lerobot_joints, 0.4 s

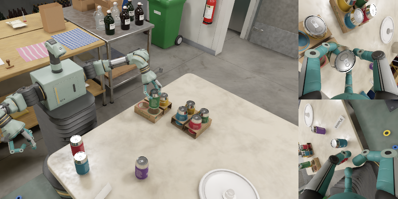R joints 109 74 -65 104 -113 110 -28, 475 -380 1154, 55 31 -77, -68 -37 -63, 10, tips 0 1 147, 17 10 108, -16 10 108. L joints 113 57 -80 104 -139 117 15, 557 344 1120, 57 9 -82, 81 13 57, 53, tips 0 22 144, 37 -19 146, -36 -18 146. Torso joints 275. Base. Camera 1303 -559 2012, -52 58 -63, 72 69 5
{"right_j1.pos": 108.8, "right_j2.pos": 73.5, "right_j3.pos": -65.0, "right_j4.pos": 103.9, "right_j5.pos": -112.7, "right_j6.pos": 110.2, "right_j7.pos": -28.1, "right_grip.pos": 7, "right_thumb_x.pos": 0.0, "right_thumb_y.pos": 0.6, "right_thumb_z.pos": 146.5, "right_index_x.pos": 16.9, "right_index_y.pos": 9.6, "right_index_z.pos": 108.5, "right_middle_x.pos": -16.2, "right_middle_y.pos": 9.9, "right_middle_z.pos": 108.1, "left_j1.pos": 113.0, "left_j2.pos": 56.6, "left_j3.pos": -80.5, "left_j4.pos": 104.2, "left_j5.pos": -139.2, "left_j6.pos": 116.9, "left_j7.pos": 15.1, "left_grip.pos": 38, "left_thumb_x.pos": 0.0, "left_thumb_y.pos": 21.6, "left_thumb_z.pos": 143.5, "left_index_x.pos": 37.4, "left_index_y.pos": -19.0, "left_index_z.pos": 146.0, "left_middle_x.pos": -36.2, "left_middle_y.pos": -18.4, "left_middle_z.pos": 146.0, "t1.pos": 275.2, "forward.pos": 0.0, "left.pos": 0.0, "turn_left.pos": 0.0}

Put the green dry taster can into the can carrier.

{"right_j1.pos": 108.8, "right_j2.pos": 73.5, "right_j3.pos": -65.0, "right_j4.pos": 103.9, "right_j5.pos": -112.7, "right_j6.pos": 110.2, "right_j7.pos": -28.1, "right_grip.pos": 7, "right_thumb_x.pos": 0.0, "right_thumb_y.pos": 1.2, "right_thumb_z.pos": 146.2, "right_index_x.pos": 17.0, "right_index_y.pos": 9.7, "right_index_z.pos": 108.4, "right_middle_x.pos": -16.1, "right_middle_y.pos": 10.0, "right_middle_z.pos": 108.2, "left_j1.pos": 105.6, "left_j2.pos": 59.4, "left_j3.pos": -79.7, "left_j4.pos": 110.1, "left_j5.pos": -141.0, "left_j6.pos": 111.5, "left_j7.pos": 21.3, "left_grip.pos": 27, "left_thumb_x.pos": 0.0, "left_thumb_y.pos": 4.6, "left_thumb_z.pos": 135.5, "left_index_x.pos": -9.6, "left_index_y.pos": 1.0, "left_index_z.pos": 120.0, "left_middle_x.pos": 9.7, "left_middle_y.pos": -0.2, "left_middle_z.pos": 121.0, "t1.pos": 275.3, "forward.pos": 0.0, "left.pos": 0.1, "turn_left.pos": 0.0}
